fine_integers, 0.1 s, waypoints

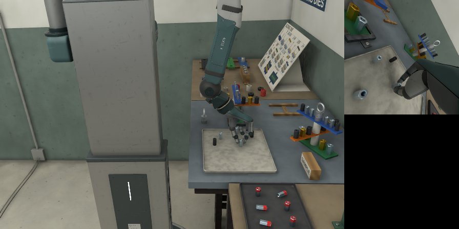R -3 -404 32, -21 -2 -98, 11 -99 0, 1, tips 15 35 124, 16 58 125, 7 43 71. Base. Camera -1009 -222 662, 89 6 -46, 5 -100 -4
-321,-40388,3195,31097,1731,-3311,106,1522,3455,12391,1579,5787,12541,669,4336,7129,0,0,0

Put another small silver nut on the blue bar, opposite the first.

2048,-40987,6433,31091,1757,-3274,0,1595,4372,12147,1728,4841,12248,671,4347,6706,-5,0,-2
